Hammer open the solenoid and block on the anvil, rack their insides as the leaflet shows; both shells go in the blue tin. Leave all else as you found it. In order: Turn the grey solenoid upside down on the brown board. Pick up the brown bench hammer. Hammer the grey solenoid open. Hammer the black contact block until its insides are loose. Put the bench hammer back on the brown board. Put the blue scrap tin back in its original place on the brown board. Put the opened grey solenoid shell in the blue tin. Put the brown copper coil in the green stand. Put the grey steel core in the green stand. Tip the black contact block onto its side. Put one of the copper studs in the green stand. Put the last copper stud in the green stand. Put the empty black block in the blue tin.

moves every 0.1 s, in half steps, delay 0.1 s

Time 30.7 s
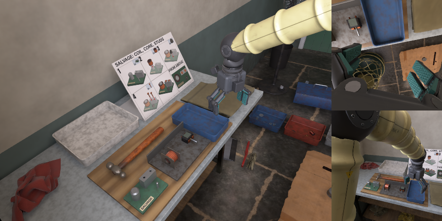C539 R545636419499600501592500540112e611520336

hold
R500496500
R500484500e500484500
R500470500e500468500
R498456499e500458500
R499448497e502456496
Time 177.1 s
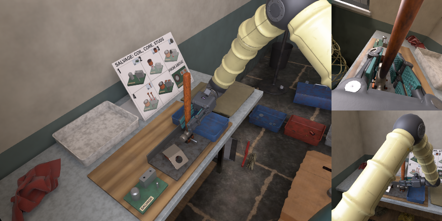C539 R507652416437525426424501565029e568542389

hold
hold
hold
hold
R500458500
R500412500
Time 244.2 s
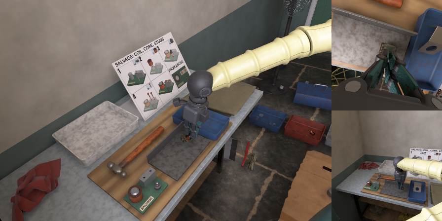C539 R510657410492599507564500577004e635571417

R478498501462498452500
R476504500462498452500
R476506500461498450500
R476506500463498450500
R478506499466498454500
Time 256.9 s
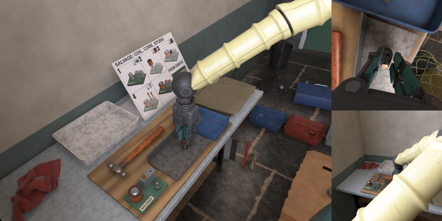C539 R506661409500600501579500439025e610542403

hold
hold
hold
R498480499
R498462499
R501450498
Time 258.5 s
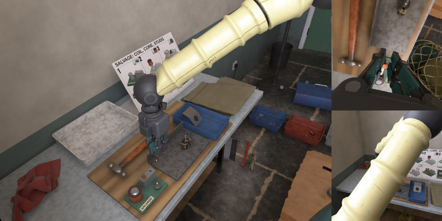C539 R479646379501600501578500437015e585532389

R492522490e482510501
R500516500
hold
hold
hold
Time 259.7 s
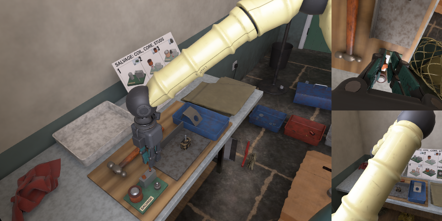C539 R476651375500600501578501437015e579534388

hold
hold
hold
R501510498
R501520498
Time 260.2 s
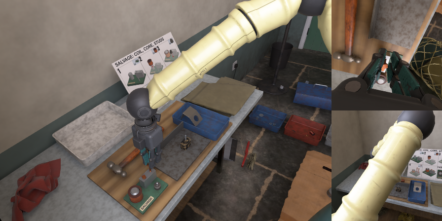C539 R476653375500600501578501437015e579534388

R498524499
R498522499
R500522500
R502520501
R500512500
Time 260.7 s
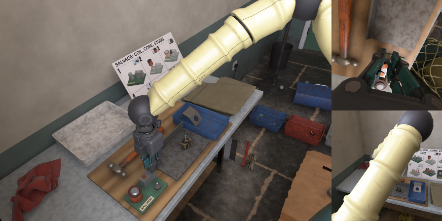C539 R475659375500600501578501437015e577537390

hold
R501500498
hold
R500500500
hold
R500500500498500499515
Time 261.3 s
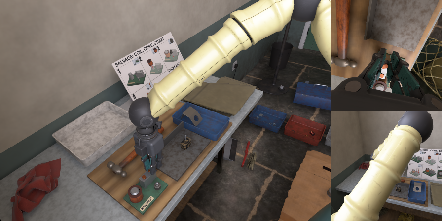C539 R476660375500600501578501437015e576538390

R500500500500500500512
hold
hold
hold
hold
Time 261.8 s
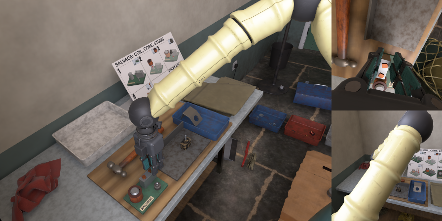C539 R476660375500600501578501437027e576538390

R500474500e508486493
R506450507e524476491
R530448531e550480505
R557462563e576490521
R576484585e586502532
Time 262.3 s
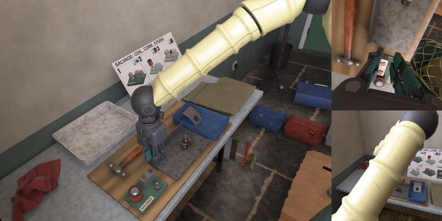C539 R480651379500600501578501437027e582534389

R582502592498498499500e587510535
R581508589
R575508582501498498500
R560506567
R541504545
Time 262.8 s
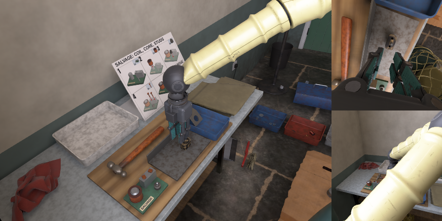C539 R501652403500600500579500439027e606537398

R519502522
hold
hold
hold
R500518500500502500517
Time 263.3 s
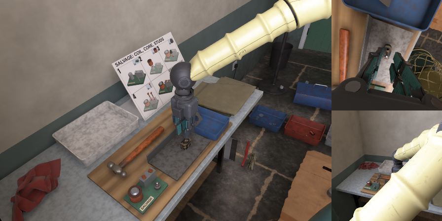C539 R505652407500600500579500439027e612538400

R500538500
R498550499500504500500e477514507
R496552498e475514506
R498544499500502500500
R500536500
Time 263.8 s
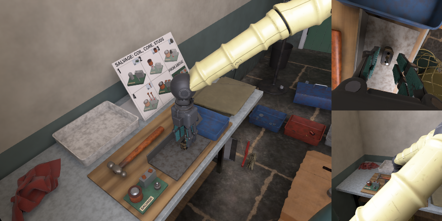C539 R505663407500600500577500437044e607541402

R500520500
hold
hold
hold
R500500500500500500460
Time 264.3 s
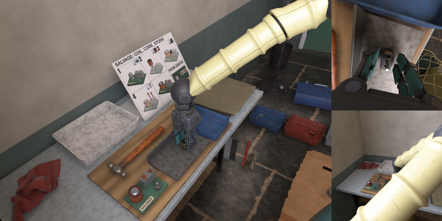C539 R505667408500600500577500436044e606544403

R500500500500500500460
R500498500500500500460
R500500500500500500474
hold
hold
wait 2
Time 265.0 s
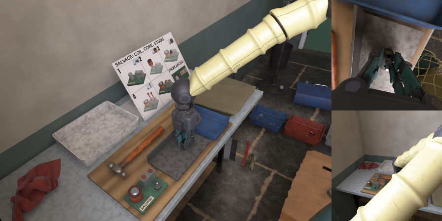C539 R505667408500600500577500436025e606544403

R500474500
R505450504
R527438523
R551446547500498500500
R574468569e584498503
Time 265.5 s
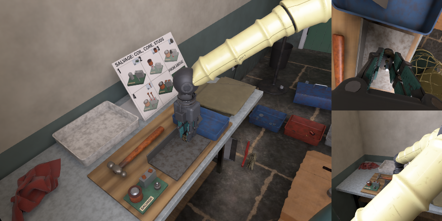C539 R507658410500600501577500436025e612541402

R589490580500498500500e585508506
R592502583501496498500e585518510
R586512578501496498500e574524511
R557542554e537530515
R526568525
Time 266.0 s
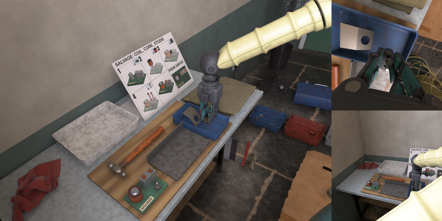C539 R532656432499600500579500439025e635544404

R506566507
R499544497
R499520497
hold
hold
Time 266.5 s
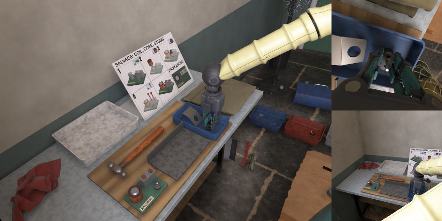C539 R534668434500600500579500439025e634550407

R500502500500500500514
R500502500500500500513
hold
hold
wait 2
R500474500
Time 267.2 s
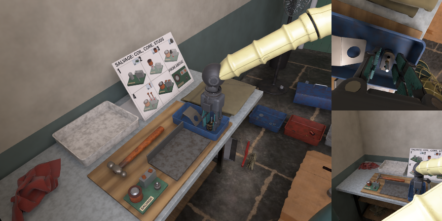C539 R534669434500600500579500439038e634550408

R500444500
R499414497
R499394497e522456470
R500384500e522454466
R499390502e520462470
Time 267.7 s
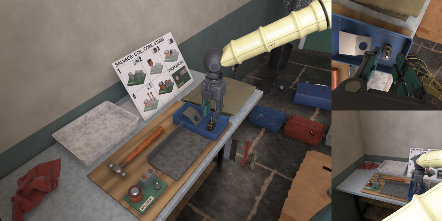C539 R534655434500600500579500439038e639543403

R499412502e514472478
R498438499
R498470499
hold
hold
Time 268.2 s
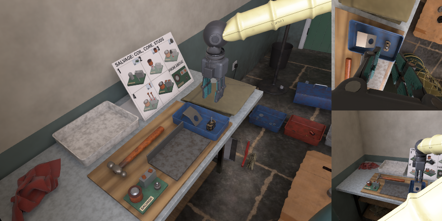C539 R534631434500600500579500439038e643536397

hold
hold
hold
hold
hold
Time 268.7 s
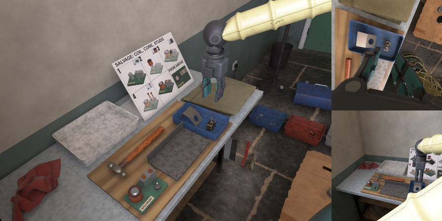C539 R534631434500600500579500439038e642536397

hold
hold
hold
hold
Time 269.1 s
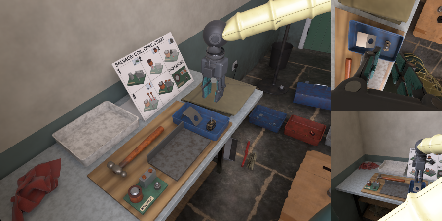C539 R534631434500600500579500439038e642536397

hold
hold
hold
hold
hold
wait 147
done
